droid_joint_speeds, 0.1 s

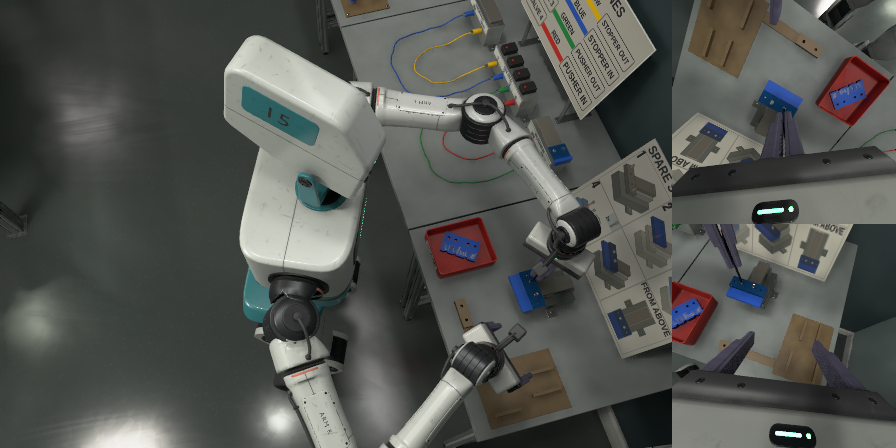R joints 72 61 -70 121 -109 67 24, 499 -176 138, 44 32 -84, 59 -81 0, 108. L joints 92 4 -85 59 -91 96 -63, 549 10 152, 0 0 -100, -89 46 0, 4. Torso joints 390. Base. Camera 205 -489 1432, -9 39 -92, 99 17 -3

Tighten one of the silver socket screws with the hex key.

[0.00, 0.00, 0.00, 0.00, 0.00, 0.00, 0.00, 0.16, 0.00, -0.03, -0.01, -0.11, 0.04, 0.03, -2.08, 1.00, 0.000, 0.000, 0.000, 0.00]
